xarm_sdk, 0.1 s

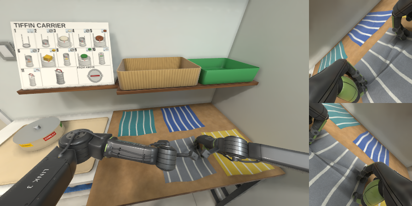R 378 -301 795, 1 0 -100, 99 12 1, 30, tips 15 25 124, 24 70 126, 6 70 125, -10 40 66, -21 39 60. L 381 -109 795, 2 0 -100, -99 15 -2, 0, tips 16 -33 123, 24 -45 124, 6 -43 123, -10 -43 56, -22 -41 51. Base. Head -9 34. Camera 107 -15 1325, 82 -12 -57, -15 -99 0
right.set_servo_cartesian([377.8, -301.5, 795.2, 179.6, 0.1, 96.8])
right.set_gripper_position(268)
right.move_thumb(15.2, 24.5, 124.3)
right.move_index(23.7, 69.6, 125.6)
right.move_middle(6.1, 70.1, 125.3)
right.move_ring(-9.5, 39.9, 66.1)
right.move_little(-21.2, 38.9, 59.7)
left.set_servo_cartesian([381.3, -108.8, 794.9, -179.0, 0.2, -98.7])
left.set_gripper_position(0)
left.move_thumb(16.5, -33.3, 123.2)
left.move_index(23.6, -45.4, 124.1)
left.move_middle(6.0, -43.0, 123.3)
left.move_ring(-9.7, -42.6, 55.8)
left.move_little(-21.7, -41.5, 51.0)
base.move(0.0, 0.0, 0.0)
head.move(-8.6, 34.5)

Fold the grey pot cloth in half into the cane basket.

right.set_servo_cartesian([376.8, -302.2, 790.8, 180.0, 0.2, 96.8])
right.set_gripper_position(199)
right.move_thumb(15.2, 28.0, 124.3)
right.move_index(23.8, 64.0, 125.6)
right.move_middle(6.1, 65.7, 125.3)
right.move_ring(-9.6, 39.9, 66.2)
right.move_little(-20.7, 38.9, 59.4)
left.set_servo_cartesian([380.8, -107.6, 790.9, -179.2, 0.5, -98.7])
left.move_thumb(18.0, -60.3, 111.8)
left.move_index(19.0, -33.2, 117.5)
left.move_middle(3.9, -33.1, 116.5)
left.move_ring(-9.8, -42.8, 55.4)
left.move_little(-21.1, -40.6, 51.7)
